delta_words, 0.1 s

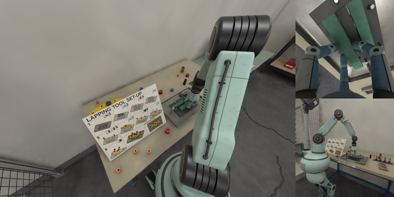R 304 640 476, -1 100 0, 41 0 91, 28, tips 0 -21 145, 23 13 147, -17 7 144. Base. Camera 694, 0 77 64, 100 0 0

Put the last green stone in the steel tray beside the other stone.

R down 10 tipnear 2 tipright 2 close 15t500504499i487490494m507502498
